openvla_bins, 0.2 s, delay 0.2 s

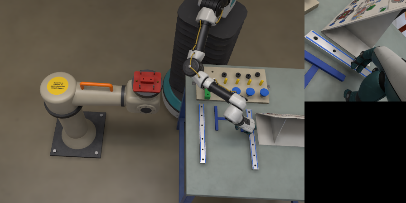R 489 146 1773, -2 47 88, 100 4 0, 45, tips 15 17 124, 24 77 125, 7 77 125, -10 40 66, -21 39 59. Base. Camera 2524, 2 -47 -88

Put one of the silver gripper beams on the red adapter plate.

147 140 123 128 128 128 121 128 128 128 128 128 128 128 128 128 128 128 128 128 128 128 128 128 128
